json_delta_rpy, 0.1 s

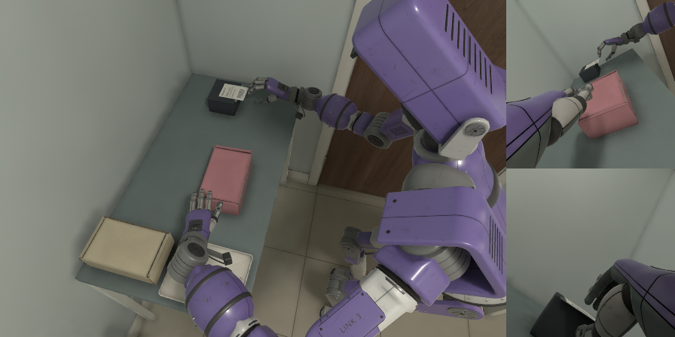R 644 -359 811, 82 13 -56, 55 9 83, 30, tips 15 24 125, 21 69 125, 4 69 125, -12 70 121. L 535 212 835, 7 -23 -97, -47 85 -23, 30, tips 56 -103 74, 27 -143 97, 4 -153 103, -18 -144 98. Base. Camera 269 489 1670, 23 -51 -83, -91 -41 -1

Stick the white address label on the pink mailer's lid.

{"right": {"position": {"x": 8.5, "y": 2.0, "z": -0.5}, "grip": 0.27, "thumb": {"thumb_x": 0.0, "thumb_y": 2.3, "thumb_z": -0.5}, "index": {"index_x": 0.0, "index_y": -1.1, "index_z": 0.0}}}
